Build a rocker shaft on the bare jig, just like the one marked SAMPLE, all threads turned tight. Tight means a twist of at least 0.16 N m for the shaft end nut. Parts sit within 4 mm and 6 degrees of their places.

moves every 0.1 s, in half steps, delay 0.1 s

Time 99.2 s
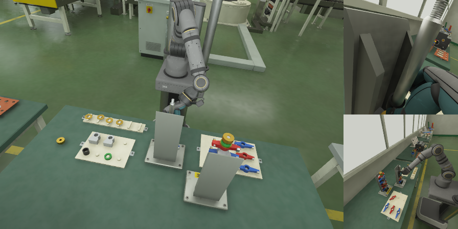C541 R507637382497589454400496498013t513521604i513555605m505537553e512548463

R499534501
hold
R499504501
hold
hold
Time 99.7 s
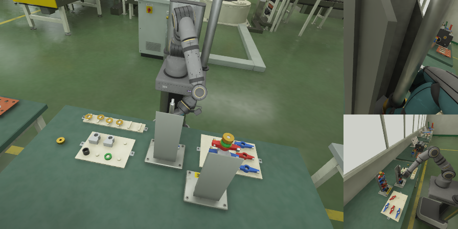C541 R507645382497589454400496498013t513521604i513555605m505537553e512551458

Rt501509498i502490497m500500499
Rt500503499i500497499m500500499
Rt500499500i500501500m500500501
Rt500499500i500501500m500500501
Rt500498500i500502500
Rt500498500i500502500
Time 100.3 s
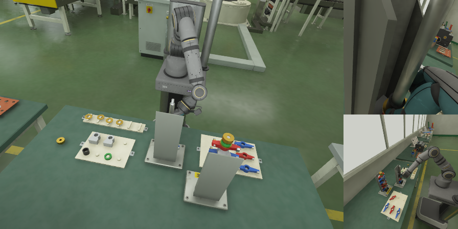C541 R507645382497589454400496498015t513520604i512557605m505537554e512551458

Rt500495500i500506500m500500501
Rt500496500m500499504
Rm500499506
Rt500499500m500499506
R499498504m500500505
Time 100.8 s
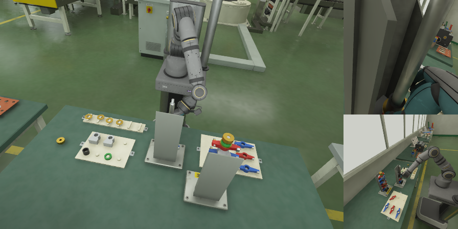C541 R507645382497589454400496498022t513515604i512562605m505537556e512551458

R498494523
R494492544
R474494570497504500500
R451502586499512499500
R420518592500520500500
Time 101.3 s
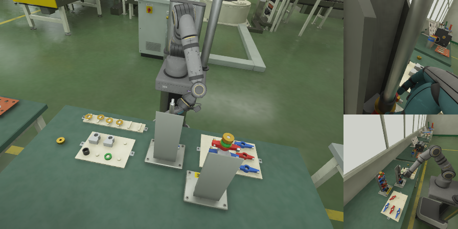C541 R506644387497589454400496498023t513515604i512563605m505536562e512549462

R397530590501526499500
R383540584500530500500
R376542583500532500500
R374544582500532500500
R374544582501532499500
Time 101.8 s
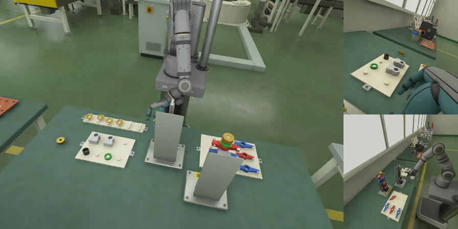C541 R488649404490588454401497514023t513515604i512563605m505536562e509545466

R374544582500532497500
R374544582500534497500
R376544580499532499500
R381542577500532500500
R397536567500526500500
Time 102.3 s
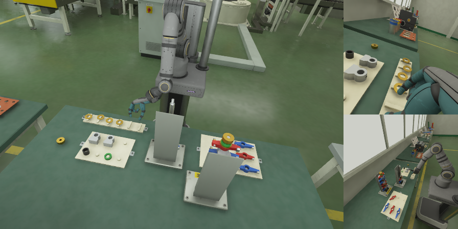C541 R464658419482588457406498535023t513515604i512563605m505536562e501547465

R418528554500522500500
R447518535
hold
hold
hold
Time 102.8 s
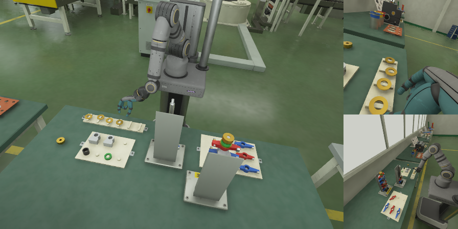C541 R448663429477588459412498547023t513515604i512563605m505536562e495551464

hold
hold
R490510487t500496500i500505500
R483520475500502500500
R477534466
R477542466
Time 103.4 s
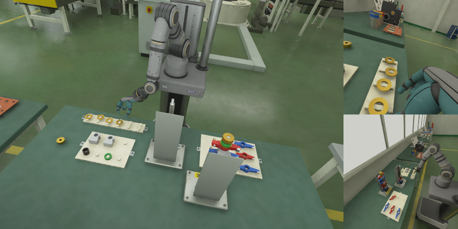C541 R447664428476588460412498547027t513512604i512567605m505536562e494552463

R483546475
R488544483
R494534492
hold
hold
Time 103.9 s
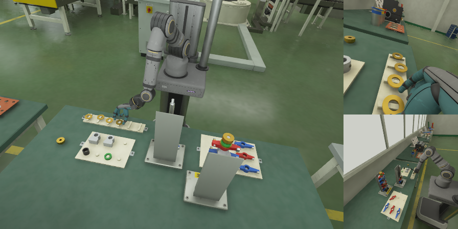C541 R444672423476588460412498548029t513511604i512568605m505536562e491560457

hold
hold
R501498501t500503500i500497500
Rt500505500i500495500
Rt500505500
Rt500505500i500495500
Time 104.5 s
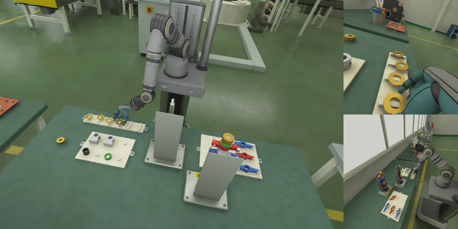C541 R444673423476588460412498548026t513513604i512566605m505536562e491560456

Ri500496500
hold
Ri501497500m500500498
Rt501504499i501496499m500500497
hold
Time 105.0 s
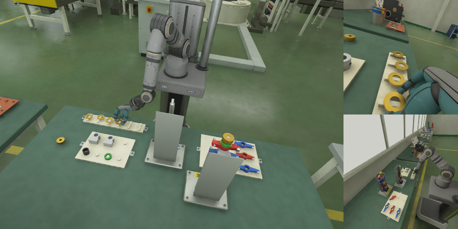C541 R444673423476588460412498548021t513516604i513562605m505536562e491560456

Rt500504500m500500498
Rt500504500i500496500m500500498
hold
hold
R501496499
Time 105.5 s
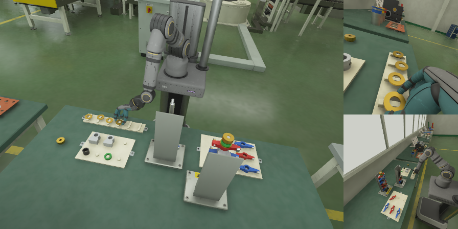C541 R444673423476588460412498548020t513516604i513562605m506537558e491560456

R501480499
R506460497
R518438487500496500500
R535422475500492500500
R554406464500486500500
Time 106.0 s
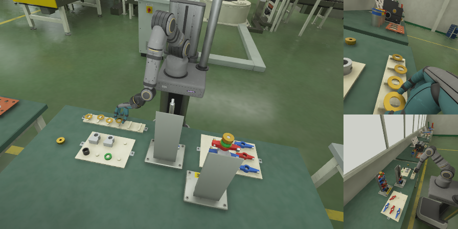C541 R445669423476588460412498548020t513516604i513561605m506537558e492557459

R570392453500482500500
R578384448500480500500
R582382446500480500500
R584380445500480500500
R585380443501478499500
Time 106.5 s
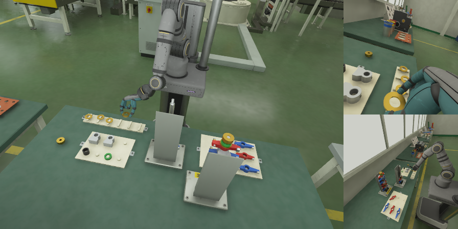C541 R457649415480588457408498538020t513516604i513561605m506537558e501544469

R585380443501478499500
R584380445501478499500
R584380445500480500500
R584380445500480500500
R585380443500480500500
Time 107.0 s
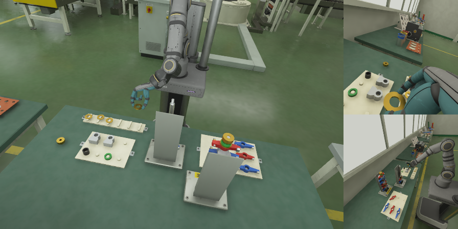C541 R474626404487588455403498525020t513516605i513561605m506537558e509537482

R585380443500478500500
R584380442500478500500
R584382442499478499500
R589396439499478499500
R591416437500478500500
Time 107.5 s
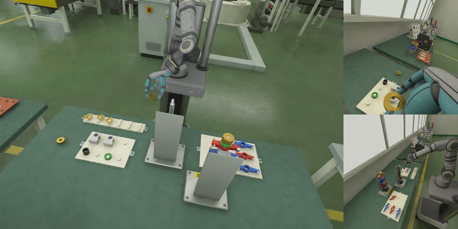C541 R490603393493588454401498511020t513516604i513561605m506537558e513535487

R585458443500480500500
R570494453500482500500
R546512469
hold
hold
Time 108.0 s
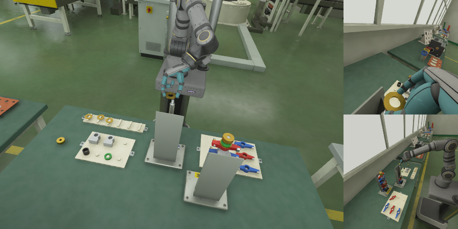C541 R505595383499588453400498499020t513516605i513561605m506537558e514537482

hold
hold
hold
R500512497
R501522499
R503530497
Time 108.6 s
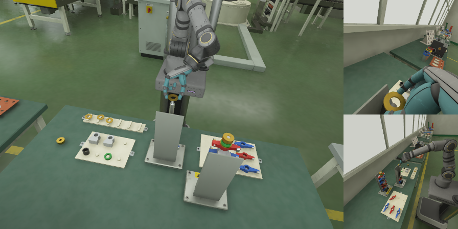C541 R507595382499588453400498498020t513516605i513561605m506537558e514537481

R500530497
R499524499
R499520499
R497516500
R499514501
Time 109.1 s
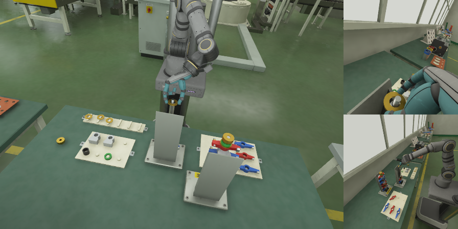C541 R507600382499588453400498498020t513516605i513561605m506537558e514538479

R499510504500502500500
R500506506
R500506506
R500506503
R500510500
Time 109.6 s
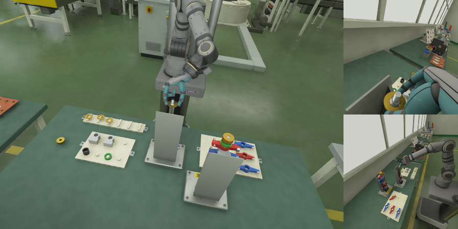C541 R507603382499588453400498499020t513517604i513562606m506537558e514538479

R500514497
R499528496
R499544499
R499570499
R499594499
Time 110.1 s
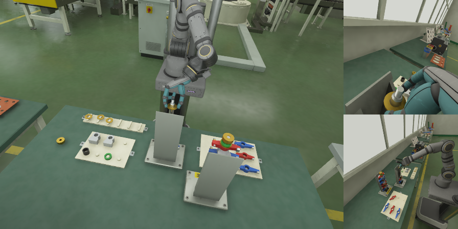C541 R507606382499588453400498499020t513517604i513562606m506537558e514539477

R499612499
R499622499
R499626501
R499622501
R499606501
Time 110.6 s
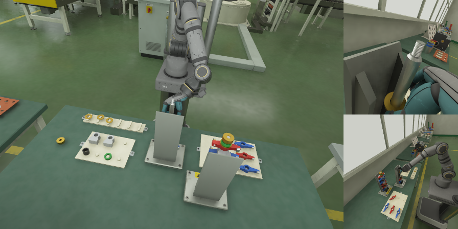C541 R507627382498588453400498499020t513517604i513562606m506537558e514543469

R500582500
R500552500
hold
hold
hold
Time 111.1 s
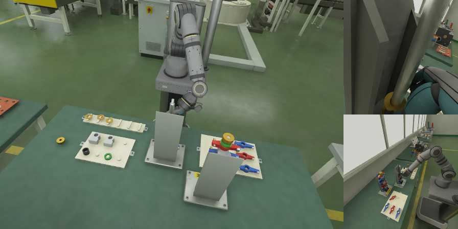C541 R507642382499588453400498499020t513517604i513562606m506537558e514549461

hold
hold
Rt500502500i500498500
Rt499500500i500499500
Rt500499500i500501500
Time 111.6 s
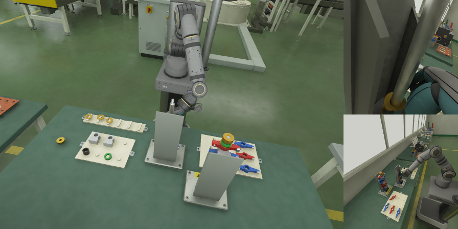C541 R507642382499588453400498499020t513517605i512562606m506537558e514549461

Rt500498500i500502500
Rt500497500i500502500
Rt500497500i500503500
Ri500503500m500500501
Rm500500503
Rt501499500m500500504
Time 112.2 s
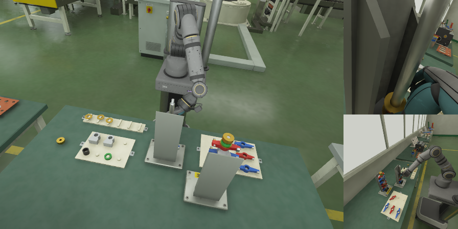C541 R507642382499588453400498499026t512513605i512566606m506537558e514549461

hold
R497498511
R496494530m500500501
R511494549500498500500
R535500562499496501500
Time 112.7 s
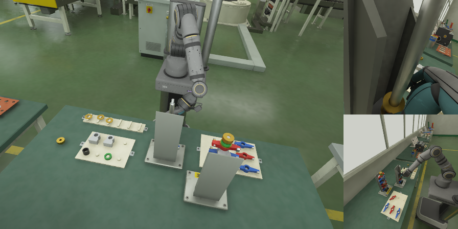C541 R507642383499588453400498499027t513512605i512567606m506536562e514549462

R568512557497492503500
R597528538496490504500
R619540518497488506500
R630548500496488507500e549550450
R633550486496488507500
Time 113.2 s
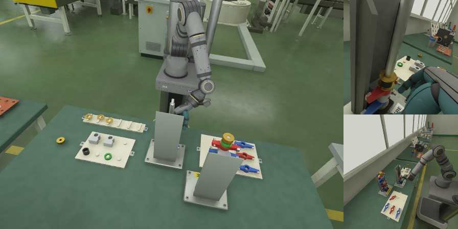C541 R520645392499587451400496494027t513512605i512567606m505536562e519547463

R634552476494486506500
R634552468494486506500
R632552464494486506500
R628550462494486506500
R625548462494486506500
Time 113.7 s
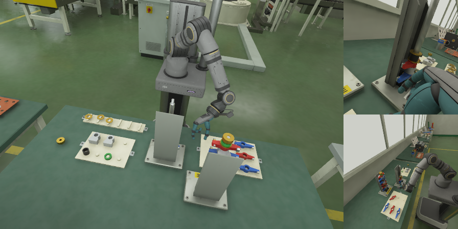C541 R543653388499586449401491487027t513512605i512567606m505536562e531561453

R614544465494488506500
R594536471496490504500
R565526479497492503500
R537514488
hold
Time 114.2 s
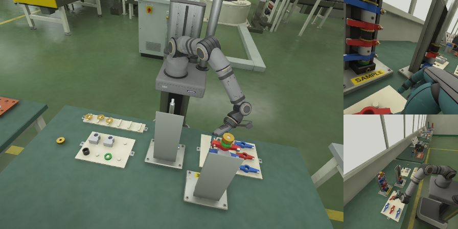C541 R565662382499585447403487480027t513512605i512567606m505536562e543577449

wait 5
R499498499
hold
hold
R499498499
hold
hold
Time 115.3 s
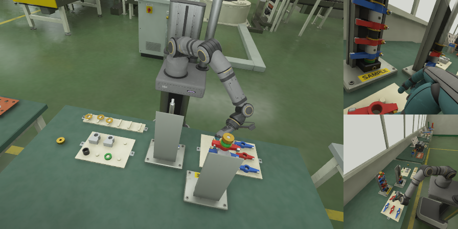C541 R568663380500584446403486478027t513512605i512567606m505536562e544578449

R500508486
R504518473497500500500
R506532465497502500500
R508542463
R505546474
R503544483
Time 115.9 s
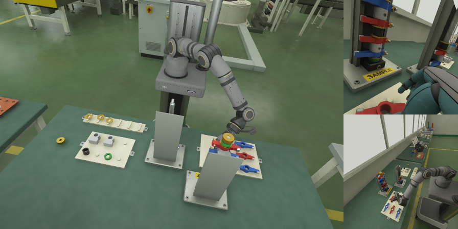C541 R569667376500584445403486479027t513512605i512567606m505536562e546585448

R501532493
hold
hold
hold
hold
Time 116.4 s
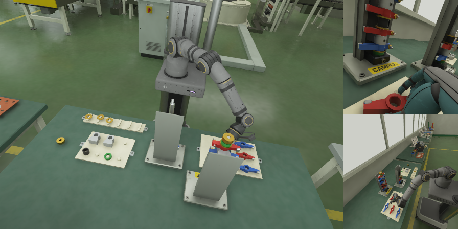C541 R570673374500584445403486479027t513513605i512567606m505536562e547591448

R499504501t499505500i500494500
R499506501
hold
Rt500501500i500493499
Rt500499500
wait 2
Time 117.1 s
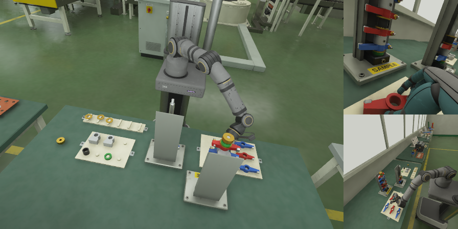C541 R570673374499583445403485479022t513516605i513565606m505536562e547591448

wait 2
Rt500503500i500497500
Rt500509498i501490498m500500499
R499504501t501515497i502484497m500500497
R497488500t501515496i502483496
R494466500t501513497i501485497m500500497
R480440503501496499500t501513497m500500497
R463418506500492500500t500509498i500491498
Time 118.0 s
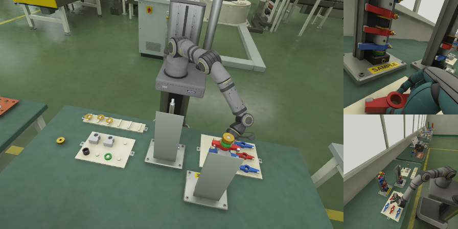C541 R570673374500584445403486479014t513521604i514559605m506536559e547590448

R444400512500488500500t501508498i501493498m500500497
R427386516500484500500t501510498i501492498
R417378517500482500500t501512497i501490497m500500497
R413374519501482501500t501513497i501488497
R411374520501482501500t502515496i502486497m500501498
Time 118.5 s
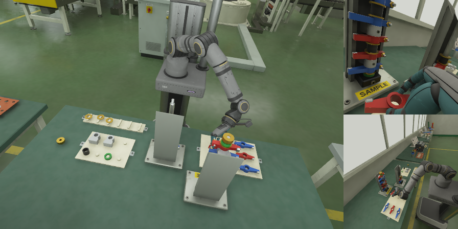C541 R562656376504583445405486472015t513521604i513559605m506537555e537569450

R411372520501482501500
R410372519500480500500t502516496i502485496m500501499
R410372519500480500500
R411372520500480500500
R411372520501482501500
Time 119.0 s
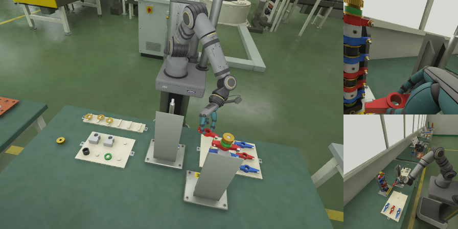C541 R544630379512584446410486459014t512521604i513559605m506538553e523547465

R411374520501482501500
R410374519500482500500
R411374517500482500500
R410376516499480501500
R403392509499478501500
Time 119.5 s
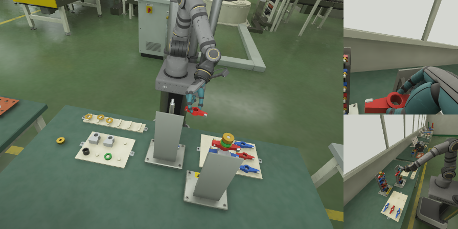C541 R528606383518584449416486448015t512521604i513559605m506538553e516535488

R395414499500478500500
R401452488500480500500
R415484482499484501500
R442504483
hold
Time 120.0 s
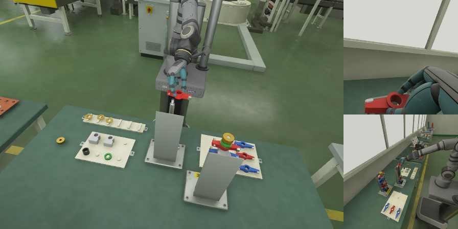C541 R510592383525584451423487437015t512521604i513559605m506538553e515533499

hold
hold
hold
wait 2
R500500500
hold
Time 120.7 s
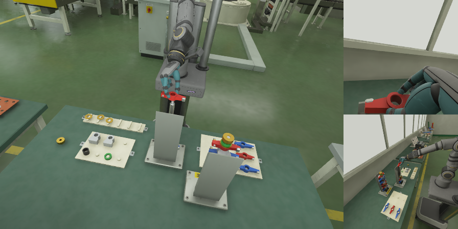C541 R506593382525584452425486436015t512521604i513559605m506538553e515534497

hold
R500500500
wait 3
R500508500500496497500
R500518500501492496500
R500532500
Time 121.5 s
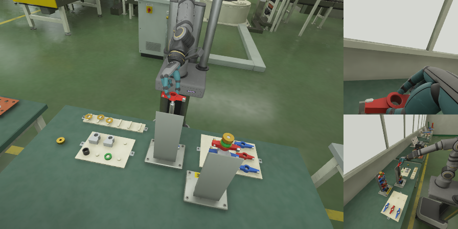C541 R507593382525584452425486436015t512521604i513559605m506538553e515534497

R500542500
R499548499
R499556499
R499572499
R497590500
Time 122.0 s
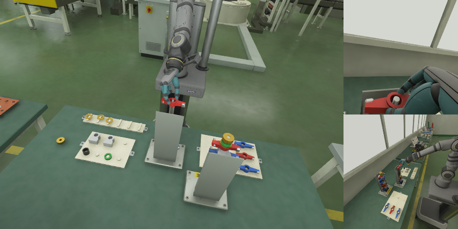C541 R507600382528584453427487433015t513521604i513558605m506538553e514534494

R497610500
R499622499
R499630499
R501630499t500516495
R501616499
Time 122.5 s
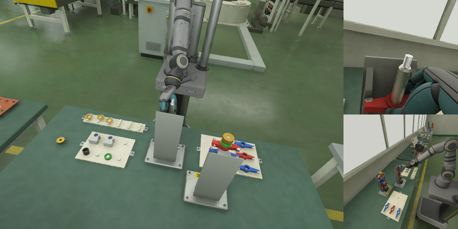C541 R506621382528584454426487433015t514521604i513558605m506538553e511537483

R501596499
R501566499
hold
hold
hold
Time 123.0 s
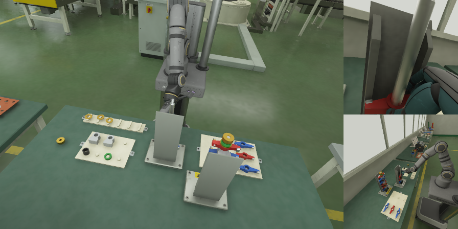C541 R507639382528584453426487433015t512521604i513558605m506538553e505543471

hold
Rt501514496i502488497
Rt500506499i501495499
Rt500499500i500501500
hold
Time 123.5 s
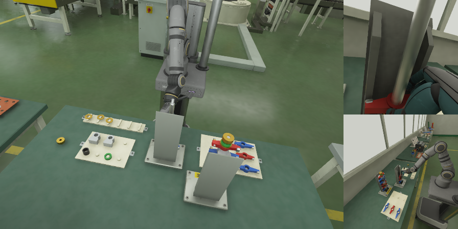C541 R507639382528584453427487433015t512521604i513559605m506538553e505543471

Rt500498500i500501500
Rt500498500i500502500
hold
R496486501
R492468506
R472462523
R446464542
R416482550499512499500
